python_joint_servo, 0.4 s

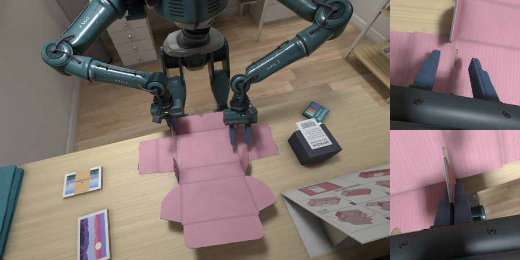R joints 74 45 -100 117 59 -71 82, 406 -148 51, 20 5 -98, -7 -100 -7, 2. L joints 85 29 -117 106 32 -61 98, 516 93 61, 62 -6 -78, -8 -100 1, 42. Torso joints 421. Base. Camera 814 -71 697, -51 1 -86, 14 99 -7
right.servo_j([1.293, 0.790, -1.742, 2.045, 1.028, -1.241, 1.439])
right.gripper.move(0.002)
left.servo_j([1.476, 0.514, -2.035, 1.851, 0.565, -1.062, 1.708])
left.gripper.move(0.042)
torso.move(0.421)
base.move(0.000, 0.000, 0.000)

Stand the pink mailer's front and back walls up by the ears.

right.servo_j([1.302, 0.626, -1.671, 1.590, 1.569, -1.408, 1.043])
right.gripper.move(0.000)
left.servo_j([1.477, 0.506, -2.016, 1.872, 0.594, -1.133, 1.747])
